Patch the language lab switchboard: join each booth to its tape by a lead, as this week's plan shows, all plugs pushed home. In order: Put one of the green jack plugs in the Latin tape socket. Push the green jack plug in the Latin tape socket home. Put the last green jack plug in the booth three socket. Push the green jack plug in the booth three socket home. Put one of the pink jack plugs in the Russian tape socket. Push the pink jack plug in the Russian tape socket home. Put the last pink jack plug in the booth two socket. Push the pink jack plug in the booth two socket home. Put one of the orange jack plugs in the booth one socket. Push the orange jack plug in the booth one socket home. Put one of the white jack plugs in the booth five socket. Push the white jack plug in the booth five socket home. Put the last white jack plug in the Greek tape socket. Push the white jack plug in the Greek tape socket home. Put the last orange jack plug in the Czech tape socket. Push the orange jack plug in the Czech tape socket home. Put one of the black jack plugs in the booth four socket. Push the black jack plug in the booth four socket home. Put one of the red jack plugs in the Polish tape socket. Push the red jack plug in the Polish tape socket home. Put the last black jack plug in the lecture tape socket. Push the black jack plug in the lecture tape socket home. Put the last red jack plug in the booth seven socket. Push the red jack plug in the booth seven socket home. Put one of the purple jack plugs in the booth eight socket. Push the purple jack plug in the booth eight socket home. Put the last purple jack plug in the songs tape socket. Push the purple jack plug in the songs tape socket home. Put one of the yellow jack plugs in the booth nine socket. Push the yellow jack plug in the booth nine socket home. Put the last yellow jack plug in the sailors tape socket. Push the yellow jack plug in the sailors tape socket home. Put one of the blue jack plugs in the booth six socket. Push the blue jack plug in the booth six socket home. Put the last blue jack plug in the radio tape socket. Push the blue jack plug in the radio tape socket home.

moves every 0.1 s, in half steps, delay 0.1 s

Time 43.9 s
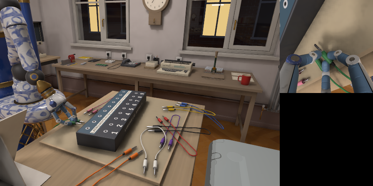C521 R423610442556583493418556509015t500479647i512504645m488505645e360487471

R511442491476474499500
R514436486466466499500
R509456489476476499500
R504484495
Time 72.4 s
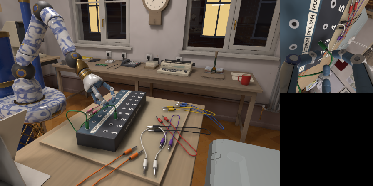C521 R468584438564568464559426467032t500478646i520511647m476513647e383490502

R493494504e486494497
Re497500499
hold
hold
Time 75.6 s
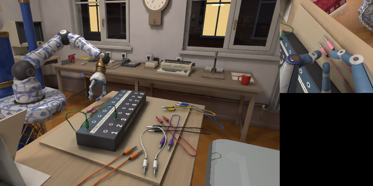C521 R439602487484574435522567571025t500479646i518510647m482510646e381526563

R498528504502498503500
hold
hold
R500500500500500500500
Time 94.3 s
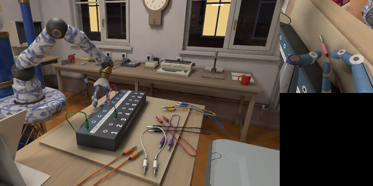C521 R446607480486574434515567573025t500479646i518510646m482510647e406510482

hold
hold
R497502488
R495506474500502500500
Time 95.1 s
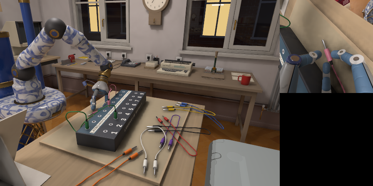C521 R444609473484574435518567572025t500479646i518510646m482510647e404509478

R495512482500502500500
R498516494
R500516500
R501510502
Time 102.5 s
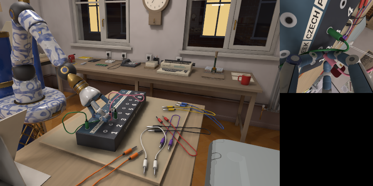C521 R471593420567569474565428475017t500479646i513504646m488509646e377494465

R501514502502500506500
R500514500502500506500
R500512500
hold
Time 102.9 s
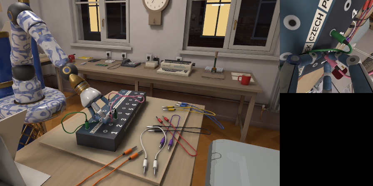C521 R471595421565572475567431474017t500480646i513506646m488510646e376495463

hold
R502504499
hold
hold
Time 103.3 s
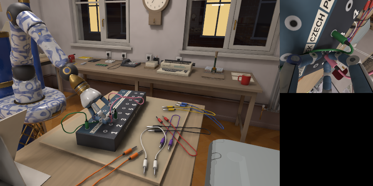C521 R470596421565572475567431474017t500480646i513506646m488510646e376495463

hold
Rt500493500i507504500m493504500
Rt500488500i509505499m491505499
Rt500483499i509505498m491505498
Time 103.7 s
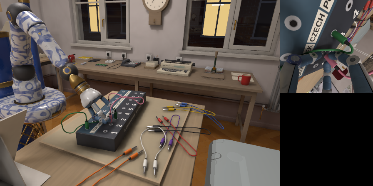C521 R471596420564572475568431474020t500480645i514507646m486511646e376496462

Rt500480501i510506499m494504499
Rt500479504i505503502m499501501
Rt500480507i502501503m502499502
Rt500486508i500500503
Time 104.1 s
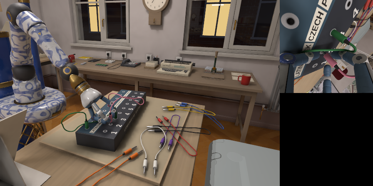C521 R471595420565572475567431475033t500475642i519510643m479515645e376496462

Rt500492507
Rt500494507
Rt500493506
hold
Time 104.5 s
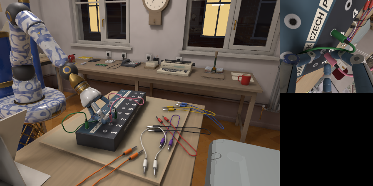C521 R470595421564572475568431475029t500477646i518510646m481514646e375495462

Rt500488503
Rt500484500
Rt500486498
Rt500488496
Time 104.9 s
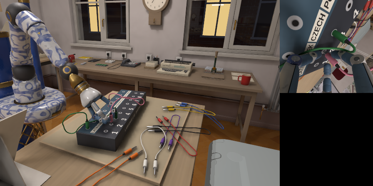C521 R471595421564572475568431474028t500478646i518510646m481514646e376495462

Rt500485498
R500496500t500484502
R502484499t500486507
R502478499t500496507
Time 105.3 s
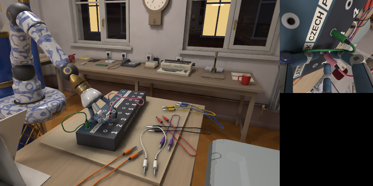C521 R471595420564572475568431475032t500472641i518509646m481514646e376495462

R502478499t500499505
R504476499t500500503
R504476499502500499500m500499500
R502484499i501501500m499498500
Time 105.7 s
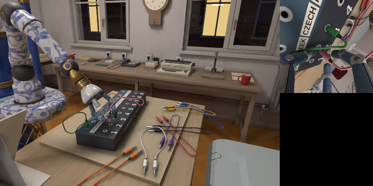C521 R472590420564572475568431475036t500466648i519510646m481514646e371495459

hold
hold
hold
hold
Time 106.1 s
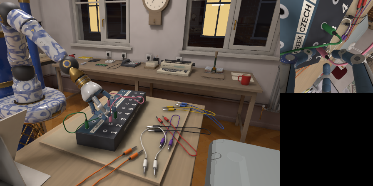C521 R472588420564572475568431474037t500465649i520511646m480512646e369495457

hold
hold
hold
Ri493496500m506496500
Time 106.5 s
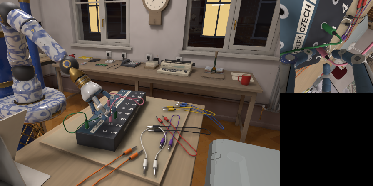C521 R472588420565572475567431474037t500465649i520511646m480512646e369495457

Ri490495500m510494500
Ri489494499m510494500
Ri488494498m512493498
hold
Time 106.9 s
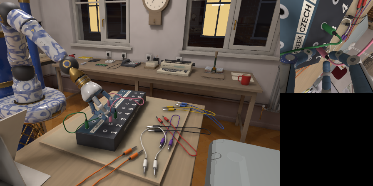C521 R472588420565572475567431474026t500465649i512507647m488507647e369495457

Ri492495497m506497498
Ri489494494m507496496
Ri485492491m511495494
Ri483492488m514494491
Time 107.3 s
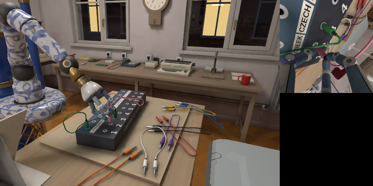C521 R472588420565572475567431474018t500465649i508504646m492504646e369495457

Ri482492488m516493489
Ri481492487m518494488
Ri481493487m520494487
hold
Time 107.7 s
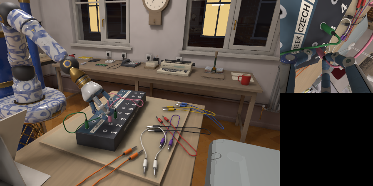C521 R472588420565572475567431474016t500465649i506502645m494502645e369495457

R496502501
R496506501
R495510503
R497514502
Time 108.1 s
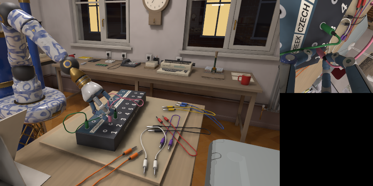C521 R473588420565572475567431474014t500465649i505504645m496502644e370495457

R497516502i499497499m500500501
R498518501
R498522501
R501522502i497491497m501495499
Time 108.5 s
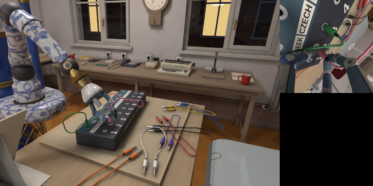C521 R472590420565572475567430474019t500465649i506508646m496506645e372495459

R500522500i495485494m501490497
R500524500i493479491m503484495
R498518501i490477488m508484491
R497516502i489477487m512485490
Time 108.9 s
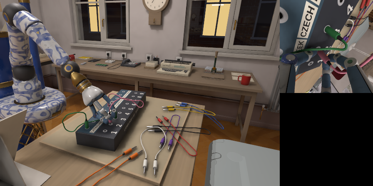C521 R473593420565572475567431474017t500468649i507507646m492503646e374496460

Ri489477486m516488488
hold
hold
hold
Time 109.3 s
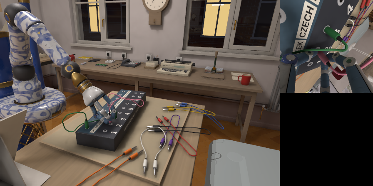C521 R473593420565572475567430474015t500469648i506504646m491500645e375496460

hold
hold
R489494502
R488476503
R486476504t500498501i496499498m506504498
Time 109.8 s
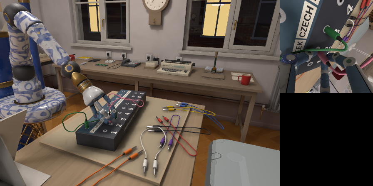C521 R474592420564572475568431474017t500466649i508502646m492498645e372496458

R487482509t500499502i491502496m509511498e478496493
R489486509t500499502i485505493m509513498e485496496
Ri484502491m513511495e493496497
Ri492498495m505501498
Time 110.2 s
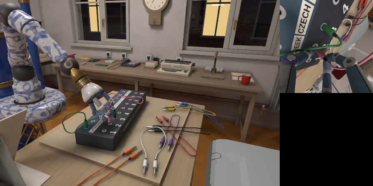C521 R472589421565572475567431474018t500464651i505505646m496506645e369496457

Ri497496497m502495498
Ri498496498m501491498
Ri498497499m502492498
Rm503494498
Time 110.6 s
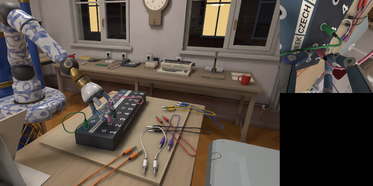C521 R472589420565572475567431474020t500463652i506505645m493508646e369495457

Ri498498499
hold
Ri497497497m503498498
Ri495495496m505497497
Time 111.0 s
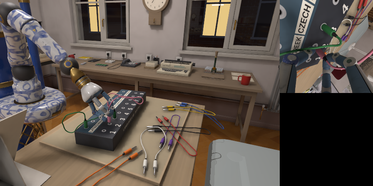C521 R472589420565572475567431474018t500463652i506504645m494503645e369495457

Rt500514495i504501498m495503500
Rt500516495i509505499m491505499
hold
Rt500513495i508506498m490506500
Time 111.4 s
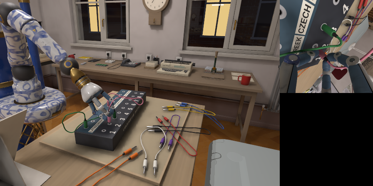C521 R472589420564572475568431474017t500475648i511507644m490506644e369495457

Rt500513495i510507501m490506503
Rt500513494i506504502m493504502
Rt500510496m497502502
Rt500506497i500499501
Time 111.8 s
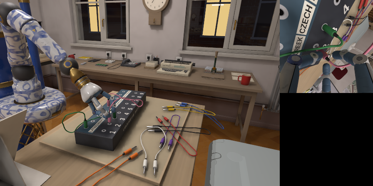C521 R471590421564573475568431474026t500483645i520513645m480512646e369495457

Rt500502500
Rt500498502i499499500
Rt500494503
R504498499500500500500t500492503
Rt500490503
Rt500492502
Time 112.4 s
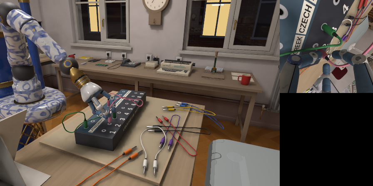C521 R471589421564573475568431474028t500479647i519511645m480512646e369495457

Rt500497500
R500500500t500504498
Rt500506498i500500501
Rt500506498
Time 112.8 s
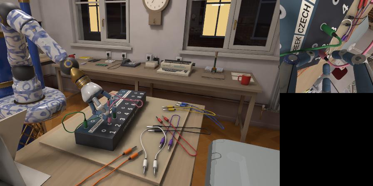C521 R472589420564573475568431474032t500473648i519511645m480512646e369496457

R500500500t500507498
Rt500510497
R501504497t500511497
Rt500511497
hold
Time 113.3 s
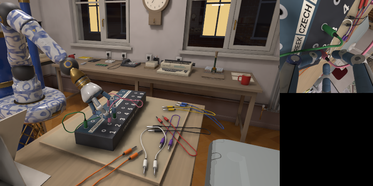C521 R471590420564573475568431474027t500480646i519511646m480512646e369496457

R503500498t500506498
Rt500502498
Rt500499499
R505496497t500497499
R507492496t500496500
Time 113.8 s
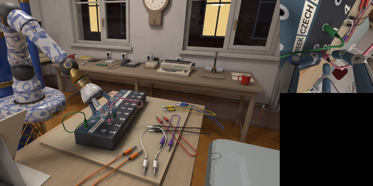C521 R471590420564573476568431474027t500481646i519511646m480512646e370496457

R507492496t500496501
Rt500499501
R502498499t500503501
Rt500508500
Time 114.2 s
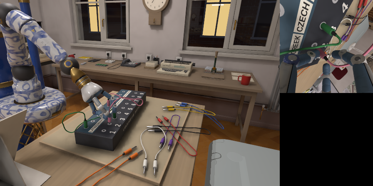C521 R472589420564573476568431474031t500475647i519511646m480512646e369496455

Rt500511499
Rt500514498
Rt500514496
Rt500514494
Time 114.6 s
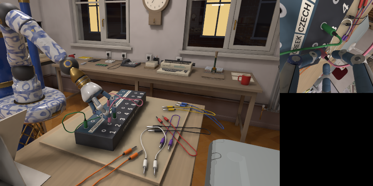C521 R471589420564573476568432474028t500479649i519511646m480512646e368496455

Rt500512491i491494500m510494500
Rt500511490
Rt500509490i490494499m511494499
Rt500507492i490494497m510494497
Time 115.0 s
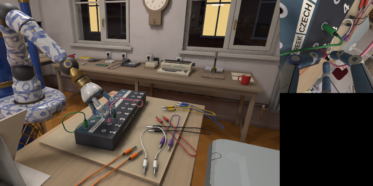C521 R472589420564573476568432474015t500482644i512507646m487507647e368496455

Rt500503498i491495498
Rt500500504i487493495
Rt500504505i487493495m506497498
Rt500507503i484492491m509496496
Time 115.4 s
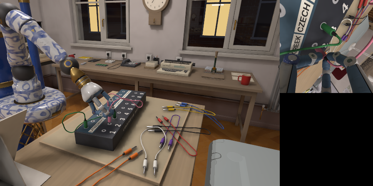C521 R472589420564573476568431474008t500482643i508504647m492504646e368496455

Rt500506504i481491488m513494494
Rt500500505i482490488m516493491
Rt500496504m518491488
hold
